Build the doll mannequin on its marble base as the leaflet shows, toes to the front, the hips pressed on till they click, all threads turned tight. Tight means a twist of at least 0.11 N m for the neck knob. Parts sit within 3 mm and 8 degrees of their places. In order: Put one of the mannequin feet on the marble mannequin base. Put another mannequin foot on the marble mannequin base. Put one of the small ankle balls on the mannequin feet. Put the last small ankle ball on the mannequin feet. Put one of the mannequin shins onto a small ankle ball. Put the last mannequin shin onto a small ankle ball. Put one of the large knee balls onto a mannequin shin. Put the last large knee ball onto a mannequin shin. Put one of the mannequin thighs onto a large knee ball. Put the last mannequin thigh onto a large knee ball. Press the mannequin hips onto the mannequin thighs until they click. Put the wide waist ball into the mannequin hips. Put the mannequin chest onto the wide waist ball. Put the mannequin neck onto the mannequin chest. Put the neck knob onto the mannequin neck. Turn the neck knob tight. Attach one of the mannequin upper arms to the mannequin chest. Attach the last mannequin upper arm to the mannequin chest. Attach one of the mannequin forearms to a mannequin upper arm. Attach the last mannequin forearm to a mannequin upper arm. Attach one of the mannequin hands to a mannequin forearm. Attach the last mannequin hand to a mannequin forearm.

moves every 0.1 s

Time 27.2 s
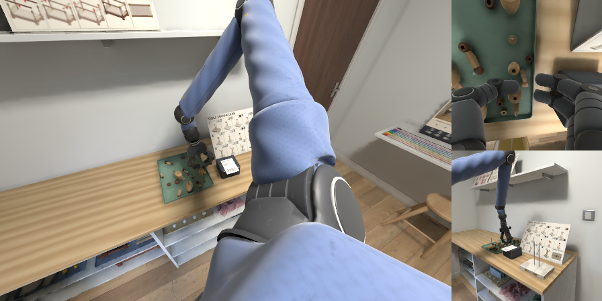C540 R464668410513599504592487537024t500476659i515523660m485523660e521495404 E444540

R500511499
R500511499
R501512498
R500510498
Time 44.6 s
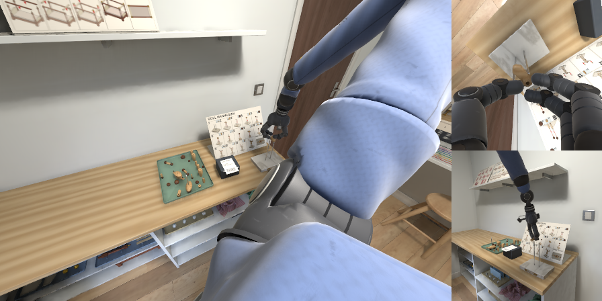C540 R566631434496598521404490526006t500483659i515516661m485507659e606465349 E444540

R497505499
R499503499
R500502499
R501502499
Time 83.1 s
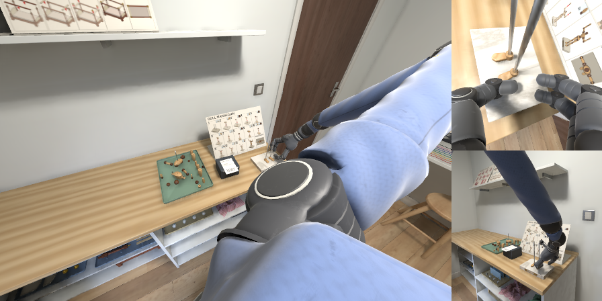C540 R579669442441580512491479597028t500474659i515525660m485525660e640517351 E444540

R498509498e496508510
R498508495
R498503493
R496499492
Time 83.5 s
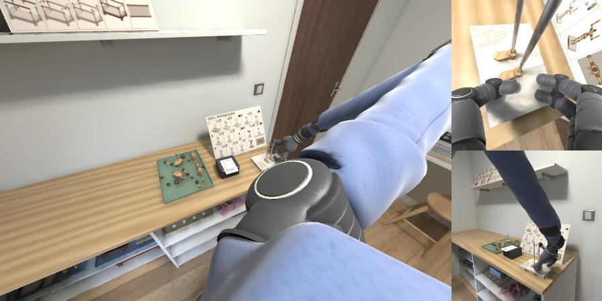C540 R578673440441580512491479597028t500474659i515525660m485525660e640518352 E444540

R496498492
R497499494
R499499498
R500499501
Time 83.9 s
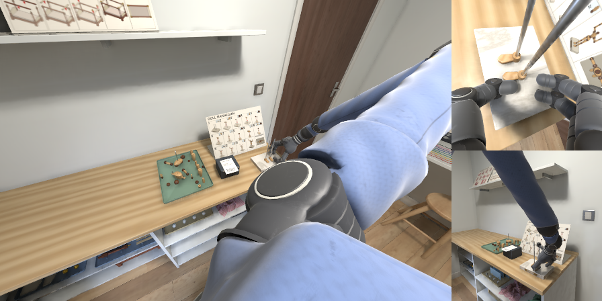C540 R577672439441580512492479597028t500474659i515525660m485525660e640517351 E444540

R501499502
hold
hold
hold
R504496493500500499500t500492500i500508500m500508500
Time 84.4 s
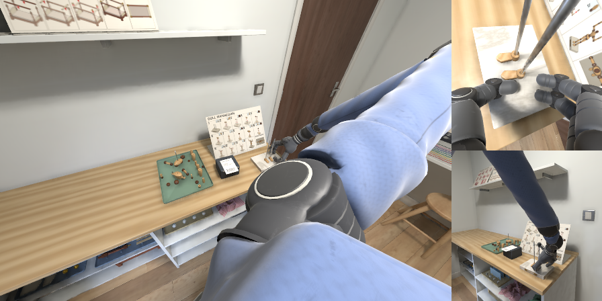C540 R577673439441580512491479597028t500474659i515525660m485525660e640517351 E444540

R509494486500499498500t500487506i500516510m500516510
R512492481500496495500t500482515i500519516m500519516
R513491479500493492500t500476516i500524515m500524515
R513491477500491488500t500482511
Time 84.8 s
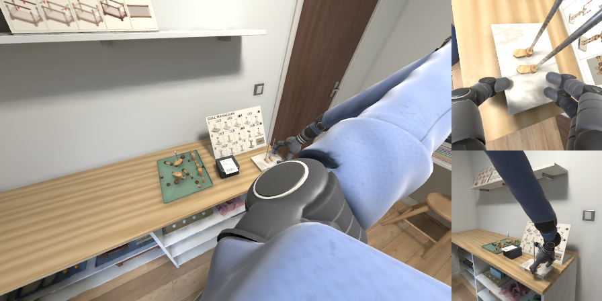C540 R583670432446584509485480597066t500458671i515546675m485547675e639510349 E444540

R513493473500489484500t500484505i500509503
R513492472501487482500t500495501
R512492470502485481500
R512492469504484479500
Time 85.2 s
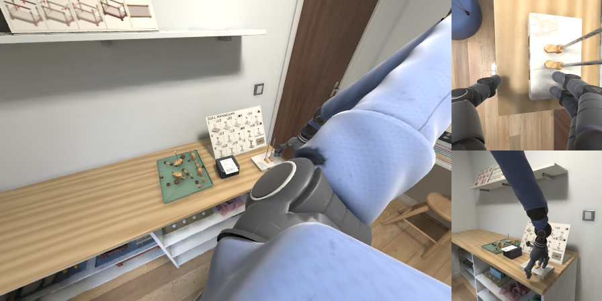C540 R590667420469595503462484591090t500443677i515555678m485555678e630494350 E444540

R512492469506484478500
R512493469507484479500
R511493471508484480500
R501495487508485482500
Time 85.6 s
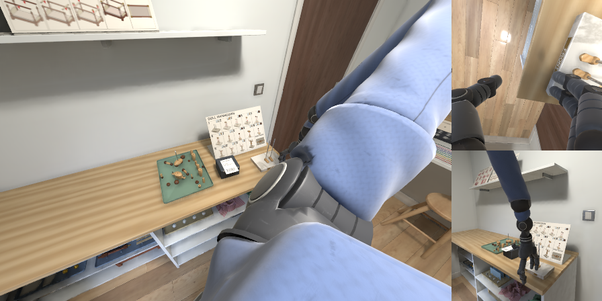C540 R596665407498599510437491577090t500443676i515555678m485555678e620481351 E444540

R490497505508487484500
R483500515508489486500
R482500519508490488500
R482500520508491490500
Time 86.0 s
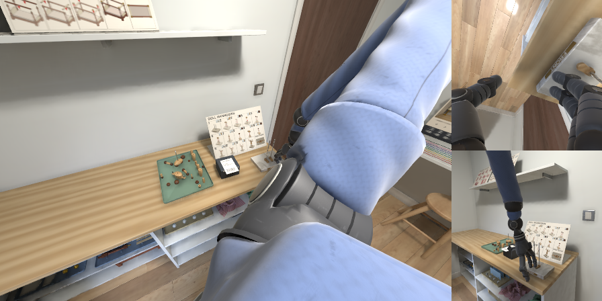C540 R591664412515596523423497563090t500443676i515555678m485555678e614482360 E444540

R482499519508492491500
R484499516507493493500
R487499514505495495500
R492500508503497497500
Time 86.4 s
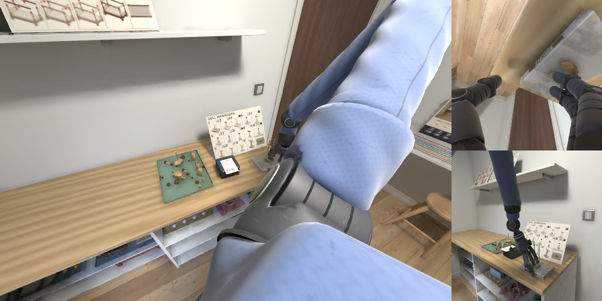C540 R585665420522591534416500555090t500443676i515555678m485555678e611487367 E444540

R497499503
hold
hold
hold
